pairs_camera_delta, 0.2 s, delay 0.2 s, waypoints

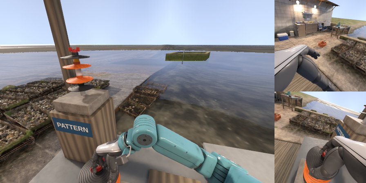R -118 276 374, -23 97 4, -83 -22 52, 38, tips 15 8 124, 15 80 125, 7 44 74. L -498 131 177, -54 47 70, 65 -30 70, 96, tips 15 12 123, 21 -106 124, 4 -106 125. Base. Head -16 23. Camera 739, 0 -92 -39

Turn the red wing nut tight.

R: position x=-13 y=-13 z=+33 rotation rx=+0.2 ry=+1.9 rz=+0.8 grip=+2 thumb thumb_x=-1 thumb_y=+0 thumb_z=+0 index index_x=+1 index_y=+6 index_z=+1 middle middle_x=+0 middle_y=+0 middle_z=-1 | L: position x=-1 y=+0 z=+0 rotation rx=-0.1 ry=+0.0 rz=+0.0 | base forward=+0 left=+0 turn_left=+0.0 | head pan=+0.1 tilt=+0.1
